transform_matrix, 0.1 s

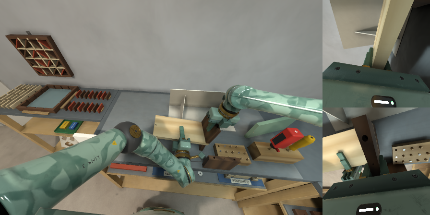R 458 -208 161, 1 15 -99, 1 -99 -15, 18. L 476 -69 108, 100 2 0, 0 15 -99, 18. Base. Head 5 46. Camera 128 6 626, 70 6 -72, 8 -100 0
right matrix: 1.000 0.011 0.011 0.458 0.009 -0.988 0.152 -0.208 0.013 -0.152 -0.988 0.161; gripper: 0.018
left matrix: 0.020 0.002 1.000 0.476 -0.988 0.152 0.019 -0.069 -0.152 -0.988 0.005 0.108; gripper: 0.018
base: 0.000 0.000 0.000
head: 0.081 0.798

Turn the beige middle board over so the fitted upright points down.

right matrix: 1.000 0.008 -0.001 0.458 0.008 -0.988 0.151 -0.208 0.000 -0.151 -0.989 0.157; gripper: 0.000
left matrix: 0.016 0.003 1.000 0.477 -0.988 0.155 0.015 -0.069 -0.155 -0.988 0.005 0.108; gripper: 0.000
